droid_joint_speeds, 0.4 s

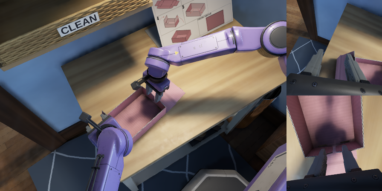R joints 113 10 58 72 102 81 -64, 568 -15 850, 1 11 -99, 100 2 2, 39. L joints 114 59 65 115 40 66 51, 603 229 905, 71 -3 -70, -1 -100 4, 53. Torso joints 616. Base. Camera 262 271 1618, 38 -29 -88, -68 -73 -5

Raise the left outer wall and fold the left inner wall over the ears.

[0.00, 0.01, 0.00, 0.01, 0.00, 0.00, 0.00, 0.57, -0.21, -0.07, 0.04, -0.01, -0.12, -0.20, 0.37, 0.32, 0.000, 0.000, 0.000, 0.000]
